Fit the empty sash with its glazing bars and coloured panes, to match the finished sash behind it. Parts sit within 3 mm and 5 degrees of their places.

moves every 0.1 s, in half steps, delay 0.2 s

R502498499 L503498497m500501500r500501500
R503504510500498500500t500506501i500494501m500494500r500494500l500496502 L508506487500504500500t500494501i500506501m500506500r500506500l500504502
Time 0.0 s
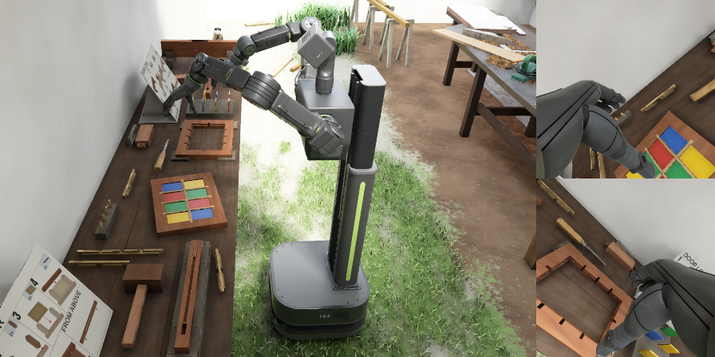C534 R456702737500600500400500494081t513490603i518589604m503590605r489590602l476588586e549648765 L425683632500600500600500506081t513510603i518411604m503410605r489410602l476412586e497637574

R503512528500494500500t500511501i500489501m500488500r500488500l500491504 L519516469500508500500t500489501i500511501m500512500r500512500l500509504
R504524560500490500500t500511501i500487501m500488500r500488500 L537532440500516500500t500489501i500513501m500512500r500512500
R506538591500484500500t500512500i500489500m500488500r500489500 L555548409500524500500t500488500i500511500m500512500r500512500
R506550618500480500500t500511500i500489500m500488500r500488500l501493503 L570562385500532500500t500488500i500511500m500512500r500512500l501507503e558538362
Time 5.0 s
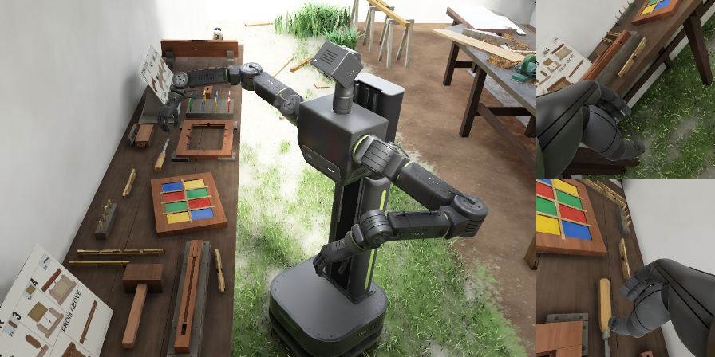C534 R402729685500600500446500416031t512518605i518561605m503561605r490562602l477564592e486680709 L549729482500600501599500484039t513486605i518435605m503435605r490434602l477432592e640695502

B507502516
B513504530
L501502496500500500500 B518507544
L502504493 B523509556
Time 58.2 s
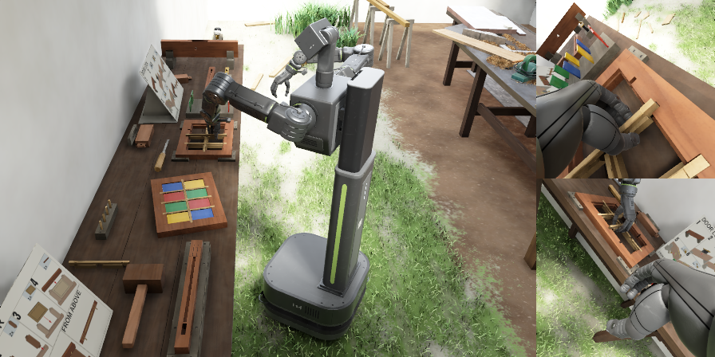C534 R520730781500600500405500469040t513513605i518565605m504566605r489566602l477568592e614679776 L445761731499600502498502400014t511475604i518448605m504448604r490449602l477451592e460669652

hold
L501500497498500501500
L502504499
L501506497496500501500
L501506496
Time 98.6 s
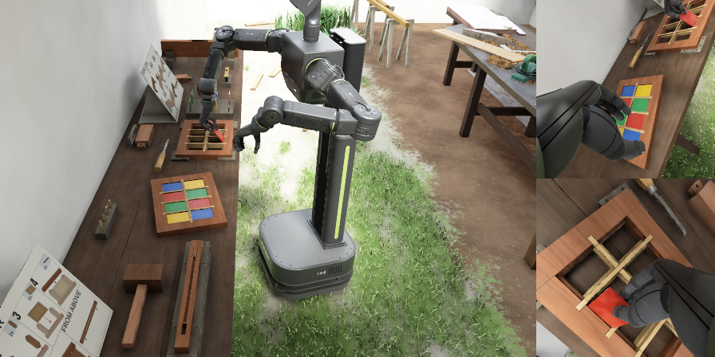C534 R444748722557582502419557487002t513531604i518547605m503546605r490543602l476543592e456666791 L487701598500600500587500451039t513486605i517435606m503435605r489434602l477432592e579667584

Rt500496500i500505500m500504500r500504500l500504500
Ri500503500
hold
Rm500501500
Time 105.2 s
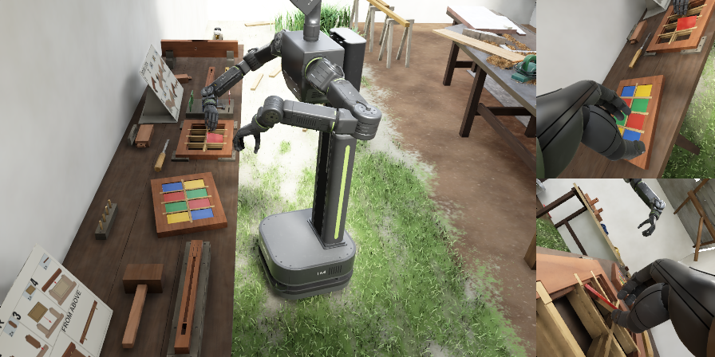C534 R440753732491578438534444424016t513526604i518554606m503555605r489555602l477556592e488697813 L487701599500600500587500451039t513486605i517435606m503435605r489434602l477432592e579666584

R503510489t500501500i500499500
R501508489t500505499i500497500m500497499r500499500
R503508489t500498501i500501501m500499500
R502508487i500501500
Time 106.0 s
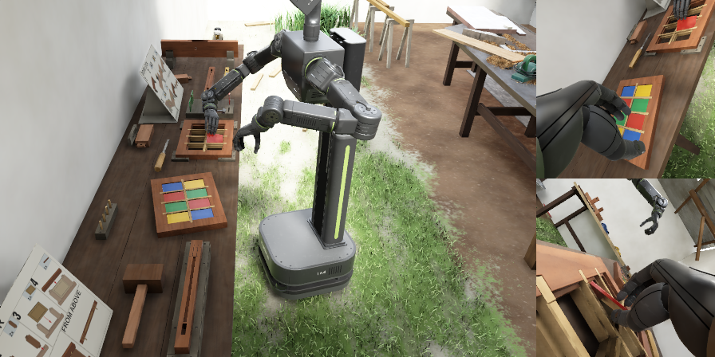C534 R441756728491578438534444424014t513526605i518552605m503553605r490553602l477555592e487700810 L487701599500600500587500451039t513486605i517435606m503435605r489434602l477432592e579666584

hold
Rt500502500i500499500m500498500r500498500l500497500
Rt500505500i500496500m500495500r500496500l500494500
Rt500505500r500496500
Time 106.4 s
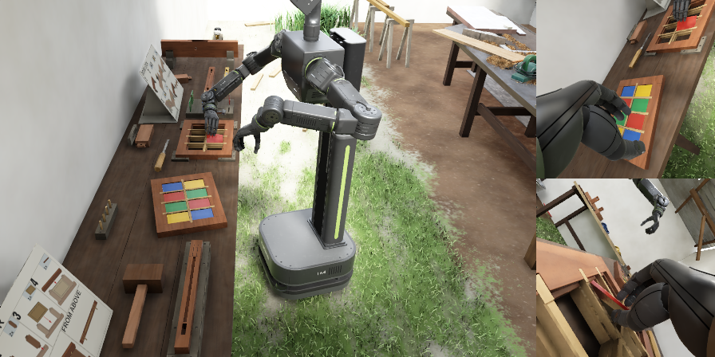C534 R441757727491578438534444424014t513527605i518553605m503553605r490553602l477555592e487701809 L487701599500600500587500451039t513486605i517435606m503435605r489434602l477432592e579666584

Rt500505500i500496500m500495500r500496500l500494500
Rt500505500i500496500m500495500r500495500l500494500
Ri500496500m500495500
Rt500500499i500496500m500500499r500495500
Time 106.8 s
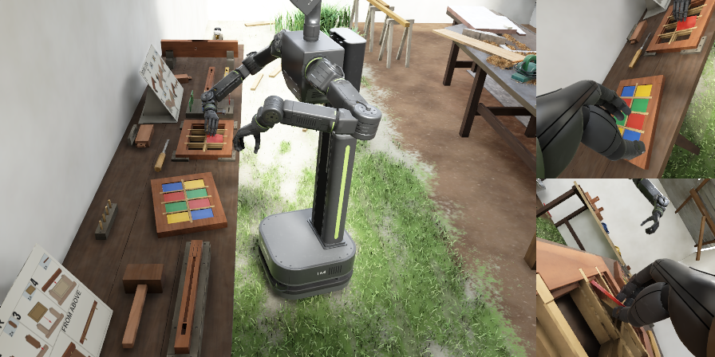C534 R441757727491578438534444424004t513531605i518549605m503548606r489548602l477548592e487701809 L487701599500600500587500451039t513486605i517435606m503435605r489434602l477432592e579666584

Rt500504499i500499500m500498499r500495500l500497499
Rt501510497i500498499m500497499
R501500502t501514496i500497498m500496499r500499499
Rt501513496r501498499
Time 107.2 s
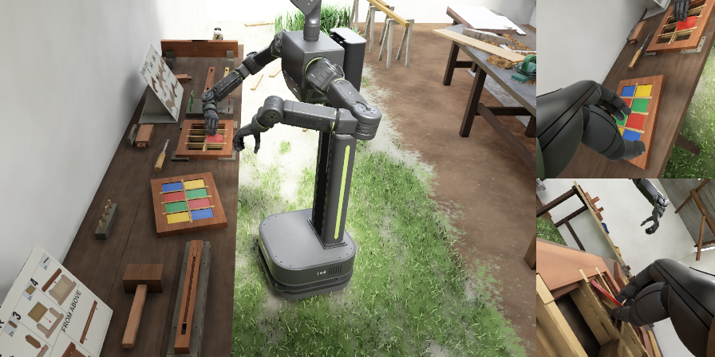C534 R441757727491578438534444424003t513531605i518546606m503546605r489544603l477543592e487701809 L487701599500600500587500451039t513486605i517435606m503435605r489434602l477432592e579666584

Rr501497499
Rt500510497i499496499m501496498r501497499
hold
Rt500510496
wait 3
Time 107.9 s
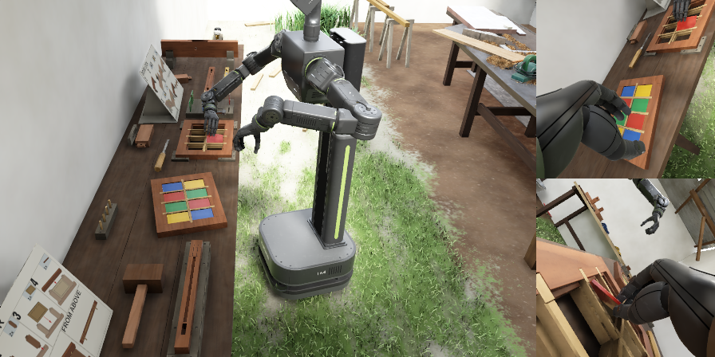C534 R441757727490578438535444424001t513533605i517546605m503546606r490544603l477542591e487701809 L487701599500600500587500451039t513486605i517435606m503435605r489434602l477432592e579666584

hold
hold
R501500502
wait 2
R501494510
R500486519
R498476528
R497466530
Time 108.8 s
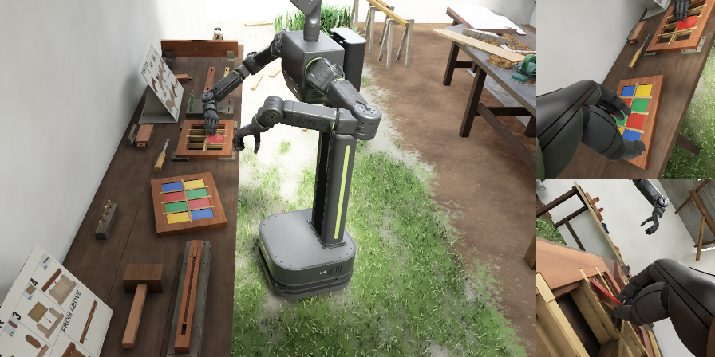C534 R441756727491578438535444425001t513533605i517546605m503546606r490544603l477542591e487701809 L487701598500600500587500451039t513486605i517435606m503435605r489434602l477432592e579666584

R498454528
R501442523
R502440518
R502446514
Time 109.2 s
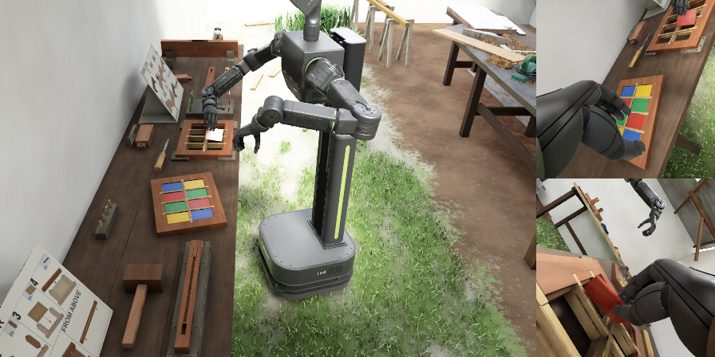C534 R440751732490578438534444424000t513534604i517547606m504545605r490543602l477542591e488697812 L487701599500600500587500451039t513486605i517435606m503435605r489434602l477432592e579666584

R503462510t500508498i500494498
hold
R501490502
hold
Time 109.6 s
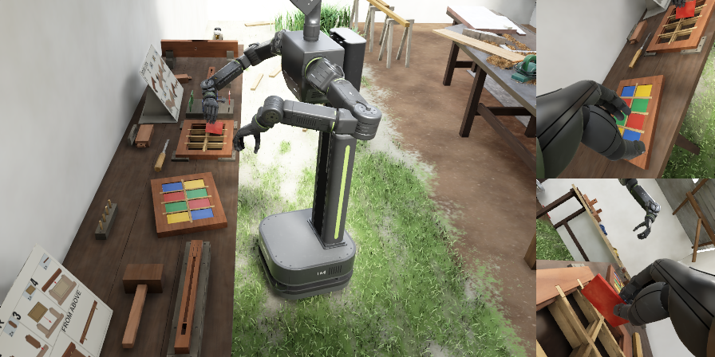C534 R441744734490578439534445424000t513534604i517547606m504545605r490543602l477542591e489692816 L487701599500600500587500451039t513486605i517435606m503435605r489434602l477432592e579666584

hold
hold
R502492493518504498500
R504486486537508499500
R506484473560514498500
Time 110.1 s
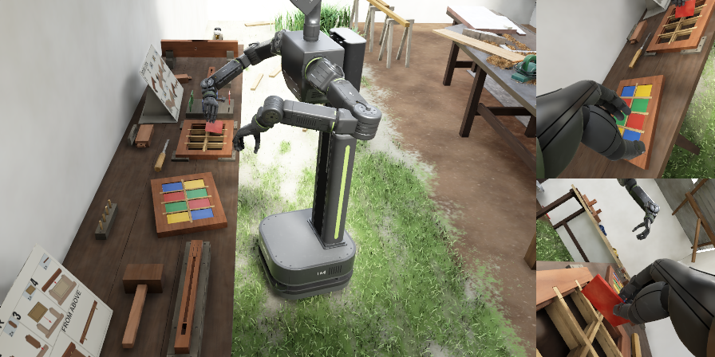C534 R440743734491578438534444424000t513534605i517547606m504545605r490543602l477542591e489691817 L487701599500600500587500451039t513486605i517435606m503435605r489434602l477432592e579666584

R507486464573518498500
R509490455579522498500
R506492452581524497500
R503494451582526499500
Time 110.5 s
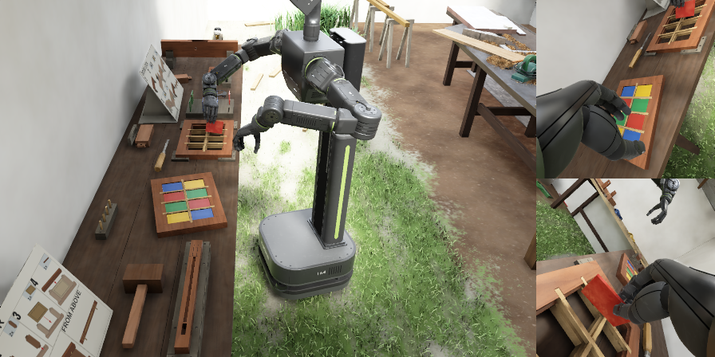C534 R441742731490592461530466411000t513534605i517547606m504545605r490543602l477542591e485685817 L487701599500600500587500451039t513486605i517435606m503435605r489434602l477432592e579666584

R502496453584526498500
R500500456586526500500
R499506458584526500500e408506376
R498520469570522501500e422494387
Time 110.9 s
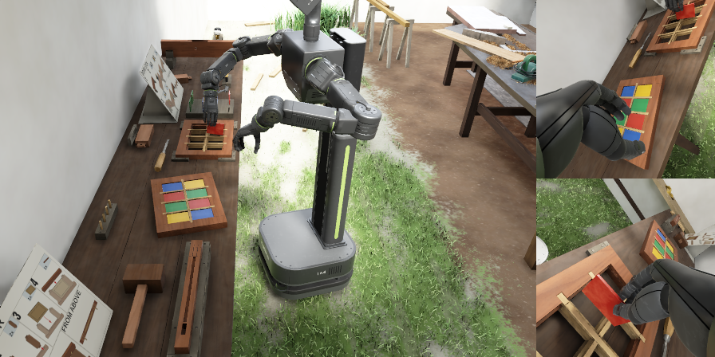C534 R442742725490599505519507402000t513534605i517547606m504545605r490543602l477542591e474683809 L487701599500600500587500451039t513486605i517435606m503435605r489434602l477432592e579666584

R498530482553516502500e441488408
R500526494532510502500e466492441
Rt499507497e484496469
R503506503506502500500
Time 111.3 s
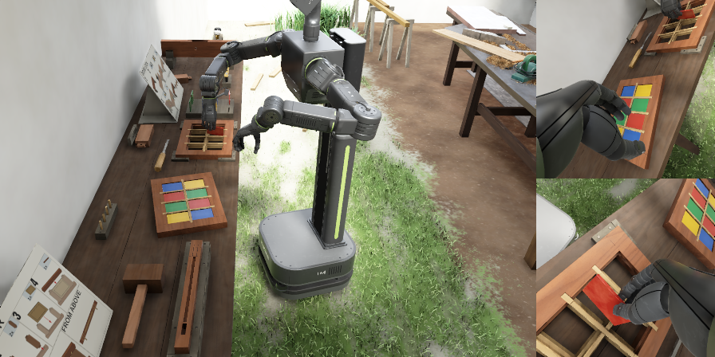C534 R442744720493589544507545411000t513534605i517547606m504545605r490543602l477542591e461683792 L487701598500600500587500451039t513486605i517435606m503435605r489434602l477432592e579666584

hold
hold
R501500502
hold
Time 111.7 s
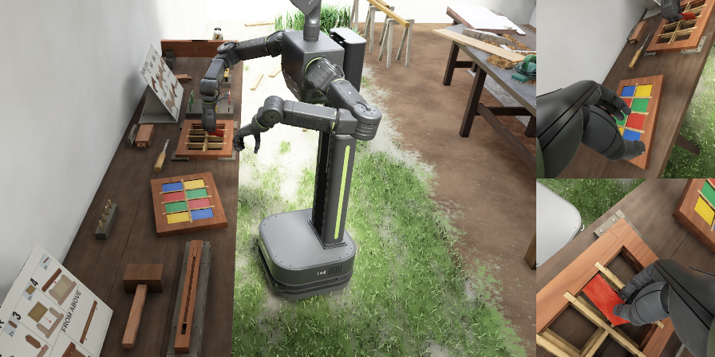C534 R442746720494586551505551414000t513534604i517547606m504545605r490543602l477542591e459682788 L487701599500600500587500451039t513486605i517435606m503435605r489434602l477432592e579666584

R499502504506502500500
R499504504510504499500e488490483
R499508504512504498500
R501510502e489486485
R501512502e493488490
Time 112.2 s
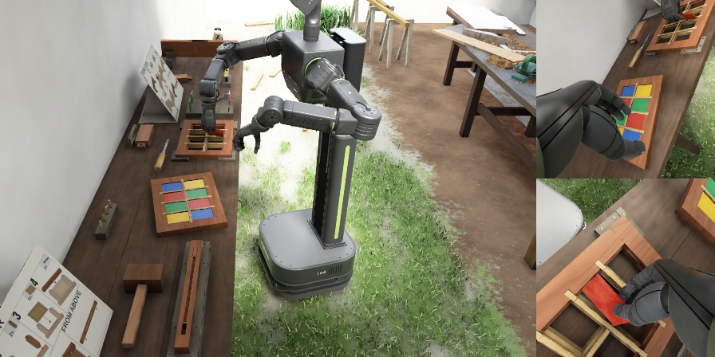C534 R442747721495584554505554416000t513534604i517547606m504545605r490543602l477542591e459682787 L487701599500600500587500451039t513486605i517435606m503435605r489434602l477432592e579666584

R501512504500500500500e494486494
R506510506e495486497
R508506506499498498500e496486499
R506506504499492492500e494490494
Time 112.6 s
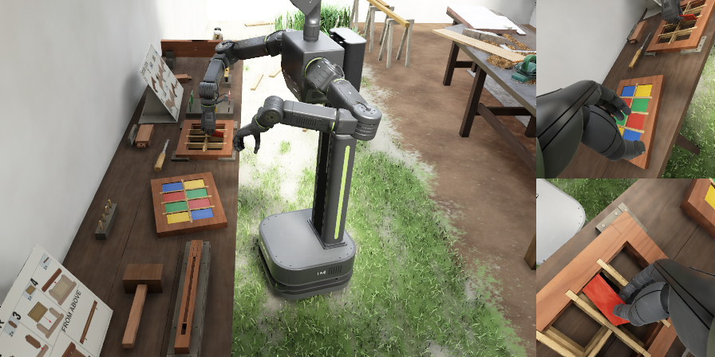C534 R442749721496583556504556417000t513534604i517547606m504545605r490543602l477542591e457680785 L487701598500600500587500451039t513486605i517435606m503435605r489434602l477432592e579666584

R499508503501486483500e491488484
R494510502501482477500e486484475
R492510502501482477500e485480473
R494506506501486483500e487478479
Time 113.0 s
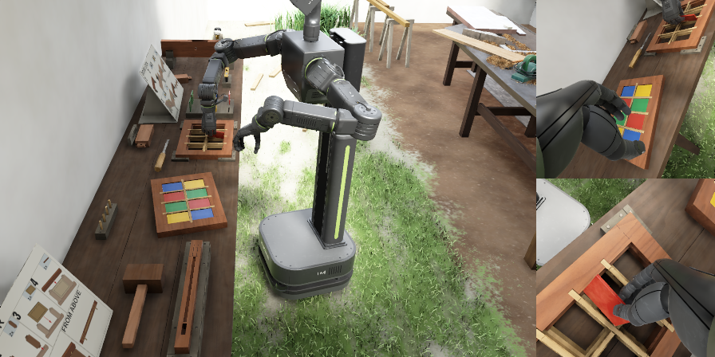C534 R442750722498583556511556418000t513533604i517547606m504545605r490542602l477542591e456678785 L487701598500600500587500451039t513486605i517435606m503435605r489434602l477432592e579666584

R496504508e493482490
R499502509
R500504506
hold
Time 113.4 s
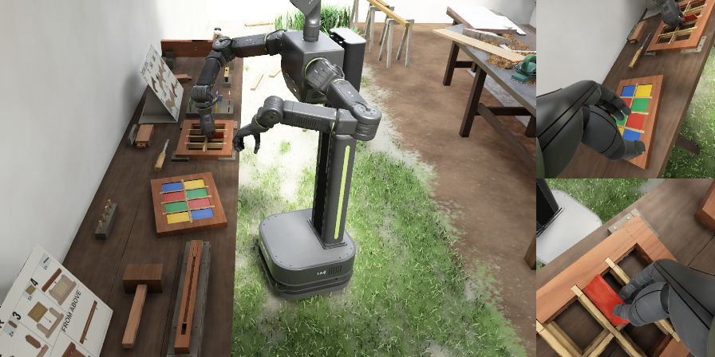C534 R441751722501582557522555419000t513533604i517547606m504545605r490542602l477542591e454675781 L487701598500600500587500451039t513486605i517435606m503435605r489434602l477432592e579666584

hold
hold
Rt499506498i500496498
Rt500502500i500498500m500499500
Rt500499500i500501500m500501500r500501500l500501500
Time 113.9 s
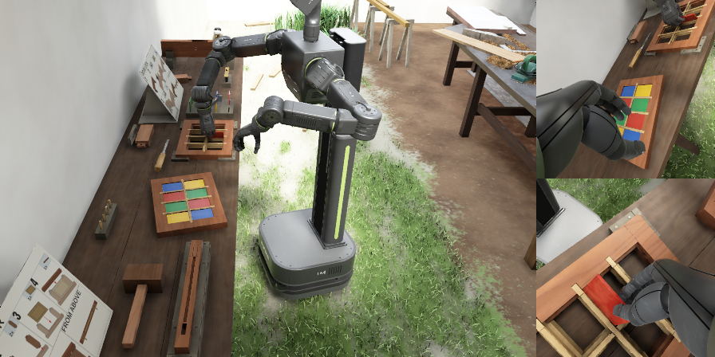C534 R441752722501582557522555419000t513533604i517547606m504545605r490542602l477542591e454675781 L487701598500600500587500451039t513486605i517435606m503435605r489434602l477432592e579666584

Rt500499500i500501500m500502500r500502500l500502500
Rt500498500i500502500m500503500r500503500l500503500
Rt500498500i500503500m500503500r500503500l500503500
Rt500496500i500505500m500505500r500506500l500505500
Ri500503500r500507500l500506500
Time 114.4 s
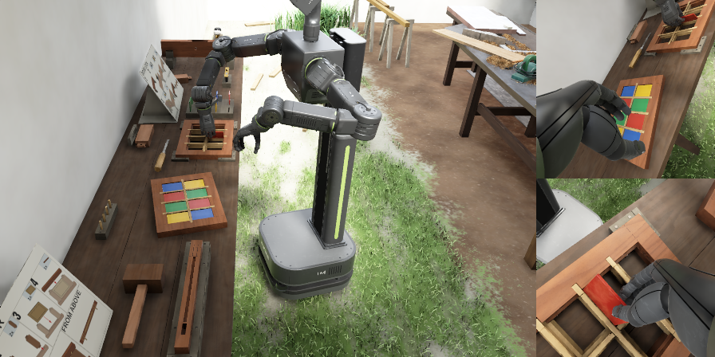C534 R441752722501582557522555419004t513532605i518549606m504547605r490544602l477544591e454675781 L487701598500600500587500451039t513486605i517435606m503435605r489434602l477432592e579666584

Rt499497500l499507500
Rl500506500
R503500501499502503500t499498500i500501500m500502500r500503500l500505500
R503498501494510506500t500498500
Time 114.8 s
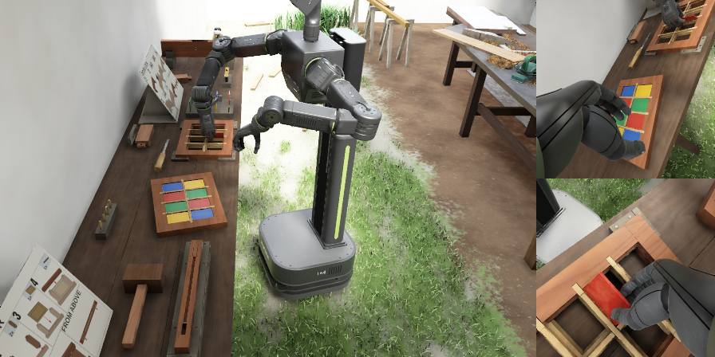C534 R441752723501582557522555419012t513528605i518553606m503551605r490551602l477550591e454675781 L487701598500600500587500451039t513486605i517435606m503435605r489434602l477432592e579666584

R504496501488518514500
R506494500483524518500t500498500i500501500m500502500r500502500l500501500
R508496499479526519500t500498500i500502500l500502500
R509502501471520515500t500496500i500503500m500503500r500503500l500503500
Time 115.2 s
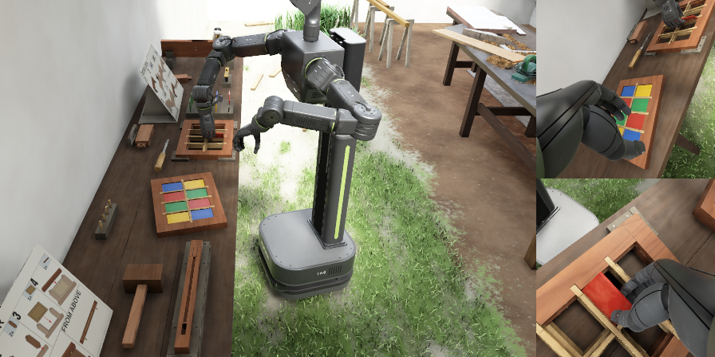C534 R441752722501584555517554417015t513526605i518554606m503553605r490553602l477555591e455675783 L487701598500600500587500451039t513486605i517435606m503435605r489434602l477432592e579666584

R509512501465514507500t500498500i500502500m500502500r500502500
R508518504459506503500t500496500i500504500m500504500r500504500l500504500
R508522504456502500500t500498500i500501500m500502500r500502500l500502500
R506522506458500501500t500495500i500505500m500505500r500505500l500505500
